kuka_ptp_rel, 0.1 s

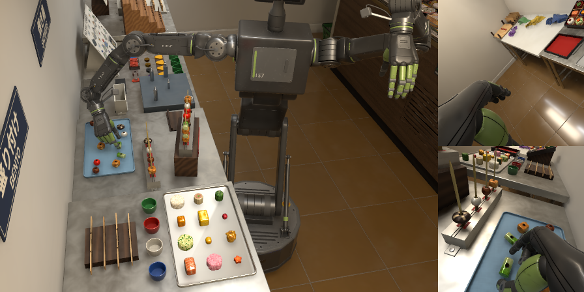R joints 18 93 -94 55 21 67 78, 176 -621 34, -9 41 -91, 98 19 -1, 30, tips 15 16 125, 15 78 126, 7 43 74, -10 40 66, -22 39 59. L joints 132 51 -87 85 93 -97 34, 482 289 553, 0 0 -100, -100 0 0, 96, tips 15 12 123, 21 -106 124, 4 -106 125, -13 -107 122, -28 -104 102. Torso joints 464. Base. Camera 1566 -160 1161, -78 -2 -63, -5 100 3

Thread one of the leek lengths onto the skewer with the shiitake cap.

R: PTP_REL {A1 -0.15, A2 -0.44, A3 -0.12, A4 -0.37, A5 0.29, A6 0.01, A7 -0.24}
R: GRIP(24.2)
R: SET_index({index_x 0.0, index_y -3.3, index_z 0.0})
